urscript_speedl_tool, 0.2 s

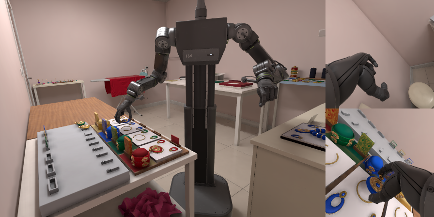R -239 338 1006, 0 100 0, -80 0 -60, 58, tips 13 4 104, 20 75 105, 5 74 106, -8 34 53, -18 33 48. L 371 195 668, -13 93 -35, 33 37 87, 32, tips 13 -9 91, 13 -70 92, 6 -37 62, -8 -34 55, -18 -33 49. Base. Camera 378, -1 27 96, 100 5 0

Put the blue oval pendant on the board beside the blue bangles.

speedl(in_tool([-0.002, -0.002, 0.069, 0.01, 0.00, 0.00]), a=5) # right
rq_move(84) # right
set_thumb([0.000, 0.000, 0.000]) # right
set_index([0.000, 0.000, 0.000]) # right
set_middle([0.000, 0.000, 0.000]) # right
set_ring([0.000, 0.000, 0.000]) # right
set_little([0.000, 0.000, 0.000]) # right
speedl(in_tool([0.001, -0.001, 0.001, 0.00, 0.00, 0.00]), a=5) # left
rq_move(156) # left
set_thumb([0.000, 0.000, 0.000]) # left
set_index([0.000, 0.000, 0.000]) # left
set_middle([0.000, 0.000, 0.000]) # left
set_ring([0.000, 0.000, 0.000]) # left
set_little([0.000, 0.000, 0.000]) # left
set_base([0.000, 0.000, 0.00])
